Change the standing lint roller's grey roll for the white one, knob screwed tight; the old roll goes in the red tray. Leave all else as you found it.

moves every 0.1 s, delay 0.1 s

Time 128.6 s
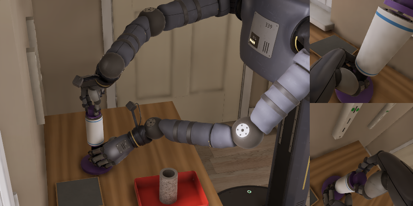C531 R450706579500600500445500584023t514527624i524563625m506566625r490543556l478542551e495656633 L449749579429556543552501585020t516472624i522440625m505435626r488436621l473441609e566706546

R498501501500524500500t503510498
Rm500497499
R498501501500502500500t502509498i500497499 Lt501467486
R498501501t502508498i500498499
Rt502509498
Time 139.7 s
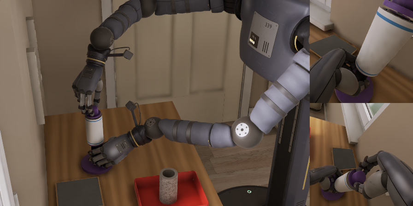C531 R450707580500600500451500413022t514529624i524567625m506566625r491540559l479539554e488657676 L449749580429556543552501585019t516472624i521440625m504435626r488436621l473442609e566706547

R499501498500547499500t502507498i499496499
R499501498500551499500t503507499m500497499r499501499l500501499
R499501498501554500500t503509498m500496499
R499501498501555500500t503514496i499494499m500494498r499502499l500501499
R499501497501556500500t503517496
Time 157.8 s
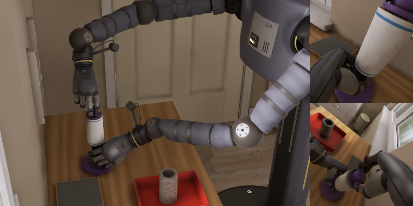C531 R450707580500600501512501401022t514529624i525567625m506566625r490540562l479540556e488659668 L449749579429556543552501585019t515472624i520440625m504435626r488436621l473442608e566706547

R500501499500539500500t505532486i497482494m499483493l500501498
R500501499500539500500t505534485r500501497l500501498
R500501498499540499500t505533486l500501498
R500503498500542499500t506532487m500484494l500501498
R499506498500545500500t506530488i497484495m500485494r500501499
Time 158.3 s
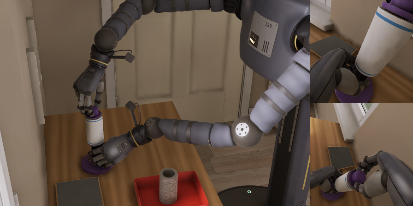C531 R450707580500600500442500419022t513530624i525566625m506566625r490541558l478541553e488654676 L449749580429556543552501585019t515472624i520440625m504435626r488436621l473442609e566705547

R499508497501547500500t506529489m500486495l500501499
R499510497501548500500t505528489i497486496m499488495r499501499
R498512497501543499500t505527490i497487496r499501499
R498514498501537499500t507527490
R497514499501533499500t507527490r500502499
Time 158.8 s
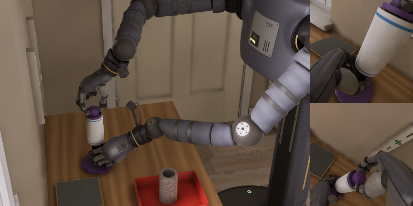C531 R451707579500600499401499487022t511528624i524565625m506565625r490542556l478542551e488655663 L449749580429556543552501585019t515472624i520440625m504435626r488436621l473442609e566705547

R497514499501532499500e505505468
R497514499502532499500t509530489i498488496m500487495
R498514500502532499500t510532489i498488496m500486495
R498514501501532499500
R498513502501531498500
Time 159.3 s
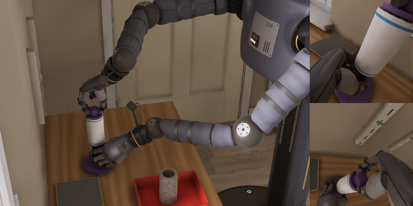C531 R451708578498600499410499543021t505528623i524561624m507566624r490543556l478542551e491657647 L450749579429556543552501585019t515472624i520441625m504435626r488435621l473441609e566706547

R499513502501522498500
hold
Rt516530490i498492497m498486496
R500513503t516529491 Lt502470488i500512495l496501500
R500513503501502497500
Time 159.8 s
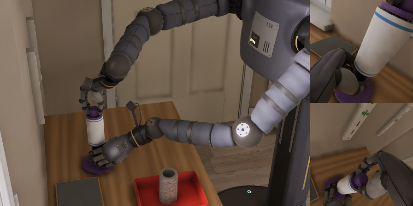C531 R450708578497600500426498567020t501528622i524560623m507566624r490543556l478542551e494658638 L449749579429556543552501585018t515471624i520441625m504435626r488435621l473440609e566706547

R500513503501506497500
R500513503500510497500t515528492i498493498m499487497
R500513503500519498500
R500513503501526498500
R501513502501521497500t515527492i499494498m499488497
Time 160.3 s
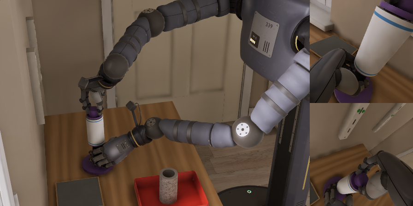C531 R450708578498600499436499577020t501528622i523559624m507566624r490543556l478542551e495658634 L449749579429556543552501585017t515471623i521442624m504436626r488435621l473440609e566706547

R502513502500510497500t517525493i499496498
Rt517524494m499489497
Rt517523495i499497499
Rt517524494 Lt501474491i499508497m500508497l498501500
R501512502500500497500t517525494i498496499 L500505497t500489497i500503499m500504499r500502500
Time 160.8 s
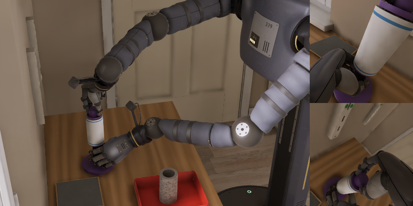C531 R450708578498600500450499587019t499528622i524558623m507566623r490543556l478542551e498658628 L449749579429556543552502585016t515471623i521443624m504436625r488435621l473440609e566706547

R501511502500497497500t517525493e497501506 L500504497t500501500i500499500m500499500r500499500l500499500
R501510502500495498500 L500502497t500502500i500498500m500498500r500498500l500498500
R501509502500494498500 L500501498t500503500i500497500m500497500r500497500
R500509502501494498500i499494498m498488497 L500500498t500503500i500496500m500496500r500496500l499495500
R500508503501494498500t515526492 Lt499509500i500486501m500491500r500490500l499488500
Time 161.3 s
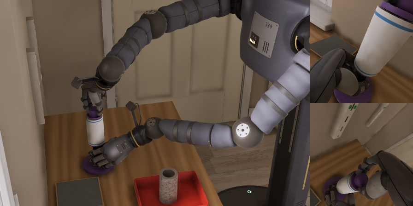C531 R450708578498600500444499583020t501528622i523560624m507566624r490543556l478542551e497657631 L449749579429556543552500586022t516474624i521440624m504434626r488433622l474438609e567706546

R500507502500495498500t513526492 L499500500t499519500i500478501m500484500r500487500l499480501
R499506503500497498500 L498500501t499518500i500481500m500485499r500487500l500482500
R499505503500498498500 Lt500509500i500489500r500491500
Rt510526493m500489497 L499500500t500501500i500496500l500494499
R500504502 L507499495
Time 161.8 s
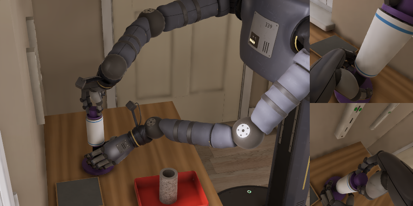C531 R450708578499600500437499577021t504527623i524560624m506566624r490543556l478542551e495657634 L449748579429556543552500586061t515493624i521417625m504416625r488417622l473416609e567706546

R500503502 L517497489e515504478
R500502502t508525493i498494498m500490497 L526494484t500499500e522505470
Rt507523493 L529490482e525504468
R498498502t507522494i498494498m499491497 L529482482e525501468
R495493502t506521494i499494498m499491497 L528473484e523496468
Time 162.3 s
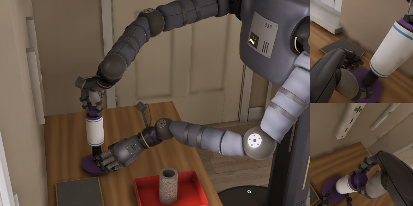C531 R450707578499600500437500577021t504527623i524561624m507566625r490543556l478542551e495657634 L459745573429556543551500586060t515491624i521416625m504415625r488415622l473413609e575708535

R487493501 L525464486e519491469
R480494500 L522459487e514489472
R477495499t504520494m500489496 L518463490e510489477
R476495500 L513472493
R479497500 L507484496
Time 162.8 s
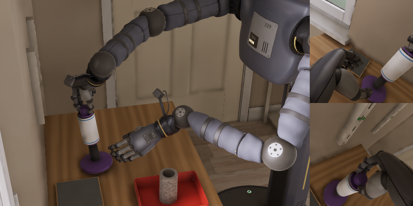C531 R442706578501600500437501578022t504528623i524563625m506567626r490543556l478542551e497655629 L472728565429556543552500586060t515491624i521416625m504415625r488415622l473413609e584704519

R484500501 L502494498
R492502500t504519495i498492497
R499502500
R503502500t502521493m499488495
hold
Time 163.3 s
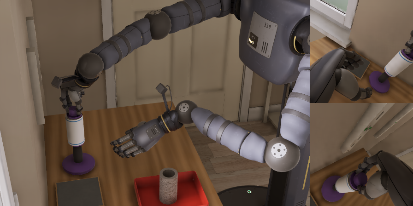C531 R435707578500600500437500578021t504528623i524562624m507567625r490543556l478542551e501654623 L474724564429556543552500586060t515491624i521416625m504415625r488415622l473413609e585702517

Rt504523493i499492498m499488495 L500500501
Rt504524493m499487495
R501504501t503521494i499493498m499489496
R501503501t502509498i499497499m500495498
Rt501499500i500501500m500501500
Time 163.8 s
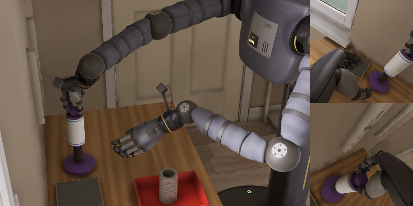C531 R435707578499600500437499578021t502528623i524561624m507567625r490543556l478542551e501654623 L474724564429556543552500586060t515491624i521416625m504415625r488415622l473413609e585702517

Rt501498500i500503500m500502500
Rt500498500i500504500m500503500
Rt500497500i500505500m500505500
Rt505490501i500512501m500512501r500498504l501498502
Rt509485501i500521501m499520501r500499503l501498503
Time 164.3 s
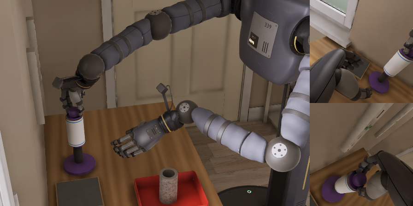C531 R435708578500600500437500578028t503524623i524565624m507569624r490543556l478542551e501654623 L474724564429556543552500586060t515491624i521416625m504415625r488415622l473413609e585702517

Rt509488501m499514500r500498507l501498506
Rt506494500i499508500m500504500r500500504
Rt504498500m500498500r500500504
Rr500500502l500500502
Ri500499500r500500502l500500502
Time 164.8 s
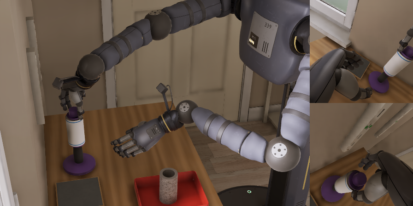C531 R435708578500600500437500578059t513510624i524584625m506585625r490542563l479539557e501654623 L474724564429556543552500586060t515491624i521416625m504415625r488415622l473413609e585702517

Rt501500500
Rr500499501l500500501
R500499500r500499501
hold
R500498500r500499501
R501497500
R501490500
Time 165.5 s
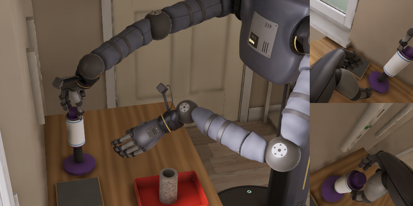C531 R435708578500600500437500578059t515510624i523583625m506584625r490540565l478539559e501654623 L474724564429556543552500586060t515491624i521416625m504415625r488415622l473413609e585702517

R500481500
R501475503498496501500
R504474507495492501500
R504477513493488501500
R506485516490484502500e477497559
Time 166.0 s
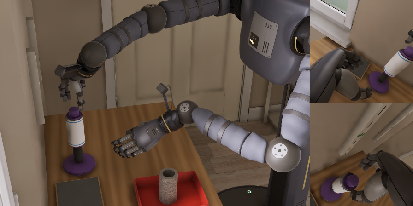C531 R436696580499600496431502572059t515510624i524583625m506584625r490540566l478539559e493650637 L474724564429556543552500586060t515491624i521416625m504415625r488415622l473413609e585702517

R508492518488481502500
R510494520487477502500
R511494521485474503500
R512494523484472503500
R512493524483472503500
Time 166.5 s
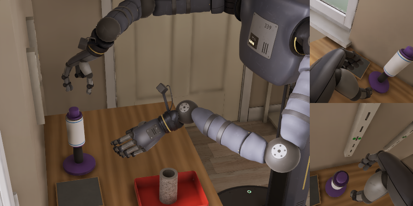C531 R441692589500596472408511537059t515510624i524583625m506584625r490540566l478539559e488654675 L474724564429556543552500586060t515491624i521416625m504415625r488415622l473413609e585703517

R511493524483472504500e514508567
R511493523484471504500
R510493523484471503500
R510494522483472503500
R508494519485476503500
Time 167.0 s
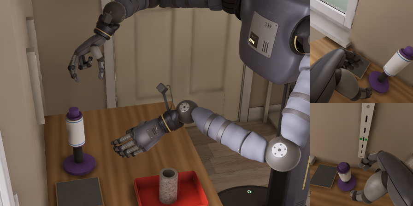C531 R447688600513586450401509488059t515510624i524583625m506584625r490540566l478539559e495657701 L474724564429556543552500586060t515491624i521416625m504415625r488415622l473413609e585702517

R505495515488481502500
R502497509493488501500
hold
R500500499499499500500
hold
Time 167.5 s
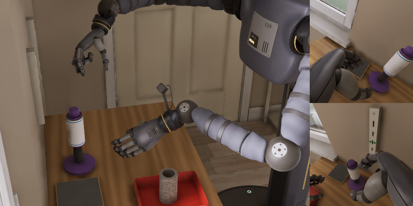C531 R450686607526577442409500459059t515510624i524583625m506584625r490540566l478539559e502659713 L474724564429556543552500586060t515491624i521416625m504415625r488415622l473413609e585702517

hold
hold
hold
hold
hold
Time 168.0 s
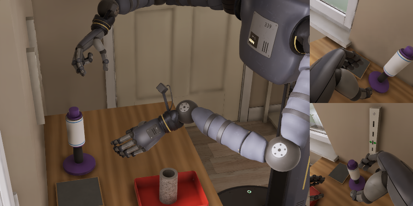C531 R450686606526577441409500459059t515510624i524583625m506584625r490540566l478539559e502659713 L474724564429556543552500586060t515491624i521416625m504415625r488415622l473413609e585702517

hold
hold
hold
hold
hold
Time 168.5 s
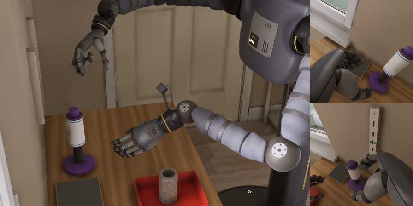C531 R450686606526577441409500459059t515510624i524583625m506584625r490540566l478539559e502659713 L474724564429556543552500586060t515491624i521416625m504415625r488415622l473413609e585702517

done
